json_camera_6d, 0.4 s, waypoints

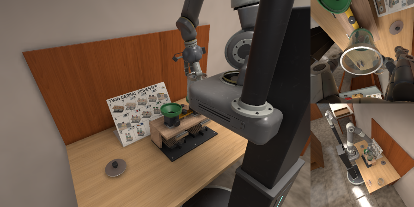R 223 -137 866, 28 83 49, -5 -50 86, 96, tips 0 -63 176, 30 99 175, 0 56 178, -30 99 175. Base. Camera 678, -8 -87 -48
{"arm": {"position": [0.223, -0.137, 0.866], "rotation": [-0.960, 0.262, 0.099, -0.047, -0.501, 0.864], "gripper": 0.096, "thumb": [0.000, -0.063, 0.176], "index": [0.030, 0.099, 0.175], "middle": [0.000, 0.056, 0.178], "ring": [-0.030, 0.099, 0.175]}, "base": [0.000, 0.000, 0.000]}

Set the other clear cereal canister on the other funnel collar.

{"arm": {"position": [0.223, -0.132, 0.869], "rotation": [-0.960, 0.261, 0.099, -0.047, -0.501, 0.864], "gripper": 0.081, "thumb": [0.000, -0.039, 0.175], "index": [0.030, 0.099, 0.175], "middle": [0.000, 0.021, 0.172], "ring": [-0.030, 0.099, 0.175]}, "base": [0.001, 0.000, 0.000]}
